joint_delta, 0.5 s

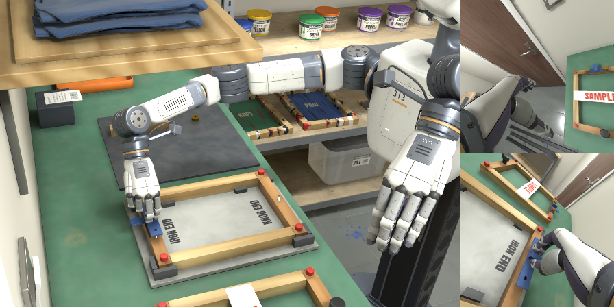R joints 78 40 -74 48 112 -74 -67, 684 -303 82, 0 1 -100, 36 93 1, 7, tips 15 36 124, 24 57 126, 6 58 125, -10 43 56, -22 42 51. L joints 110 41 -71 84 71 -102 50, 611 254 412, 0 0 -100, -97 -24 0, 96, tips 15 12 123, 21 -106 124, 4 -106 125, -13 -107 122, -28 -104 102. Torso joints 629. Base. Camera 1209 550 924, -56 -62 -56, -76 65 5

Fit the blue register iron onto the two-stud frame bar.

R485496503495498510490493t503521492i498488495m500491496r500500500l500500500 L500500500501500500500500 B500500500
